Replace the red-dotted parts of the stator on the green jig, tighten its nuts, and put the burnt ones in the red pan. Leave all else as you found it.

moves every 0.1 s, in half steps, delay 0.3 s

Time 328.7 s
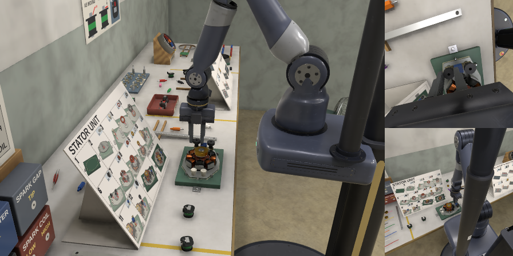C527 R506655532500600500595500470024e524513527

R502500500498620500500
R502500500498618500500
R502500500498618500500
R502500500500616500500
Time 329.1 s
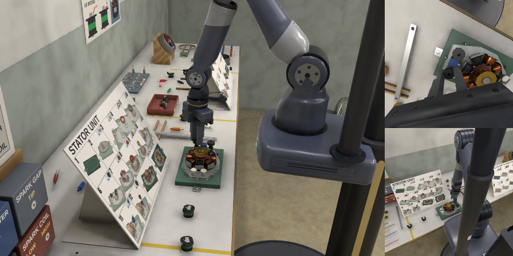C527 R506655532500600500536500407024e524514527

R502500500500620500500
R502500500498618500500
R502500500498620500500
R502500500498618500500
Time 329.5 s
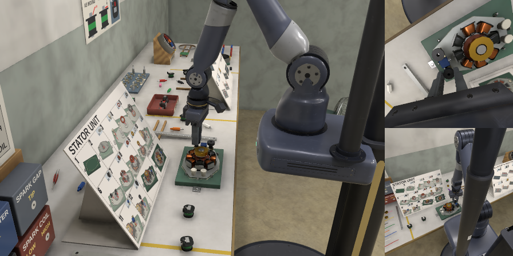C527 R506655532500600500441500420024e524514527

R502500500500618500500
R502500500500616500500
R502500500500616500500
R502500500500616500500
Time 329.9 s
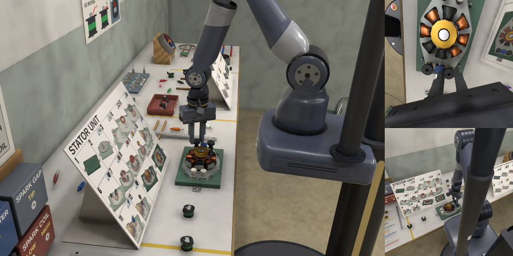C527 R506655532500600500401500485024e524514527

R502500500500618500500
R502500500500618500500
R500500500500620500500
R500500500500618502500
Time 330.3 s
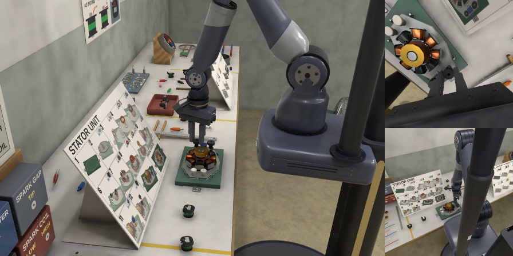C527 R506655532500600500425500567024e524514527

R500500500500564502514
R500500500500472500506
R502500500500404500500
R502500500500384500500
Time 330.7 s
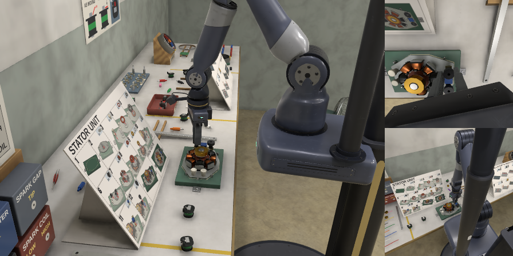C527 R506655532500600500486500599030e524514527

R502498500500384500500
R500498500500380500500
R500498500500382500500
R502500500500382500500
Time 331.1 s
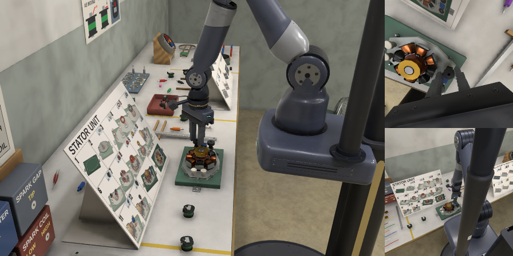C527 R506655532500600500416500554030e524514527

R502500500500384500500
R502500500500384500500
R500500500500382500500
R502498500500380500500
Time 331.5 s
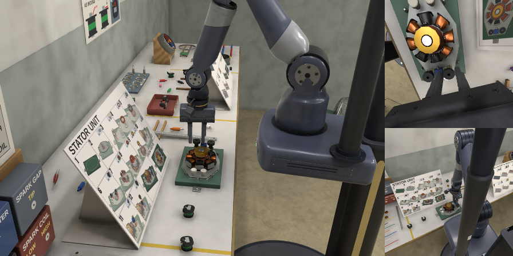C527 R506655532500600500402500479030e524514527

R502498500500382500500
R502500500500384500500
R500500500500382500500
R500500500500382502500
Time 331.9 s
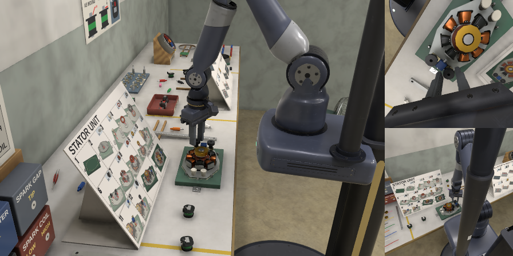C527 R506655532500600500456500410030e524514527

R502498500500384502500
R502498500502382500500
R502500500502380500500
R502500500500382500500
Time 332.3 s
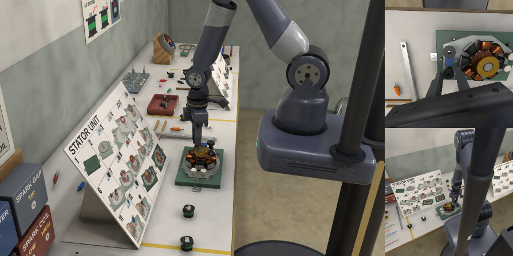C527 R506655532500600500541500409030e524514527

R501500502500384500500
R500498502502382500500
R502498500502382500500
R502498499500382500500
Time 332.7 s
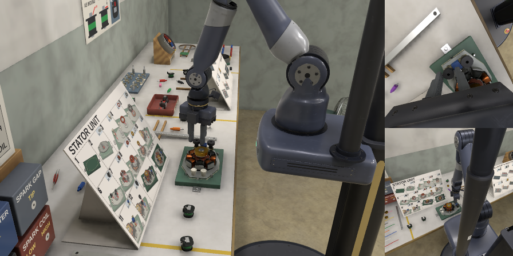C527 R506656532500600500597500476030e524514527

R502500500500382500500
R500500502500382500500
R500500500500408500500
R502500500500456500500
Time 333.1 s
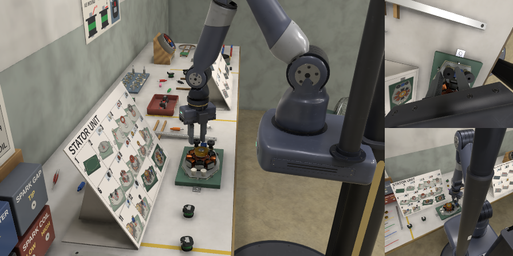C527 R506655532500600500580500560030e524514527

hold
R502498500
hold
R500498500500528502490
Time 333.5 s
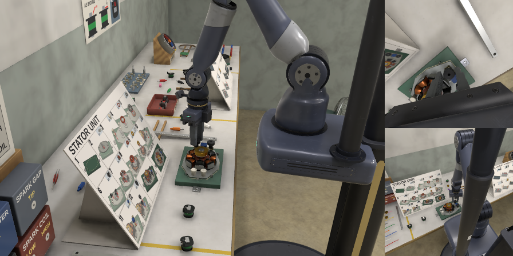C527 R506656532500600500548500588030e524514527

R500500500500574502500
R502500500500606500500
R502500500500616500500
R502500500498618500500
R502500500498620500500
